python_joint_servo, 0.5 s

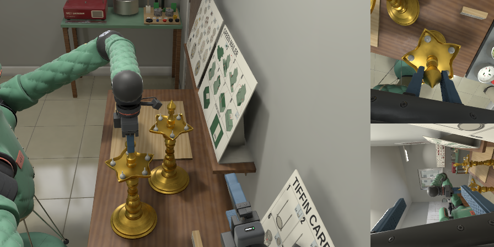R joints 127 79 -97 63 0 97 -160, 625 -750 534, 15 99 7, 17 4 -99, 110. L joints 117 -3 -77 90 117 -100 -91, 511 -323 360, 0 0 -100, -18 -98 0, 32. Torso joints 466. Camera 338 -1176 1087, 31 74 -59, 94 -34 5
right.servo_j([2.218, 1.387, -1.695, 1.098, -0.001, 1.701, -2.788])
right.gripper.move(0.110)
left.servo_j([2.041, -0.060, -1.336, 1.570, 2.036, -1.746, -1.597])
left.gripper.move(0.032)
torso.move(0.466)

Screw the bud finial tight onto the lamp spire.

left.servo_j([2.040, -0.062, -1.334, 1.569, 2.036, -1.748, -1.604])
left.gripper.move(0.046)
